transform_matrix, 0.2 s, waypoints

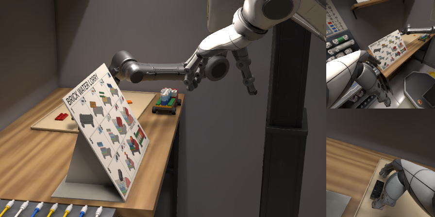R 567 -22 49, -1 35 -94, 100 2 0, 82, tips 11 2 134, 25 100 135, 7 100 135, -11 43 71. L 30 500 345, -7 -33 -94, -98 19 0, 104, tips 9 10 133, 25 -112 135, 6 -113 135, -11 -113 131. Base. Camera -87 1430 578, 24 -92 -30, -97 -26 2
right matrix: -0.021 1.000 -0.006 0.567 0.935 0.022 0.354 -0.022 0.354 0.001 -0.935 0.049; gripper: 0.082; thumb: 0.011 0.002 0.134; index: 0.025 0.100 0.135; middle: 0.007 0.100 0.135; ring: -0.011 0.043 0.071
left matrix: -0.181 -0.981 -0.068 0.030 -0.923 0.193 -0.333 0.500 0.340 0.003 -0.940 0.345; gripper: 0.104; thumb: 0.009 0.010 0.133; index: 0.025 -0.112 0.135; middle: 0.006 -0.113 0.135; ring: -0.011 -0.113 0.131
base: 0.000 0.000 0.000

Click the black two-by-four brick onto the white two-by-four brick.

right matrix: -0.021 1.000 -0.006 0.567 0.935 0.022 0.355 -0.022 0.355 0.002 -0.935 0.033; gripper: 0.072; thumb: 0.011 0.005 0.134; index: 0.025 0.094 0.135; middle: 0.007 0.095 0.135; ring: -0.011 0.044 0.070
left matrix: -0.182 -0.981 -0.065 0.030 -0.922 0.193 -0.337 0.500 0.343 -0.002 -0.939 0.345
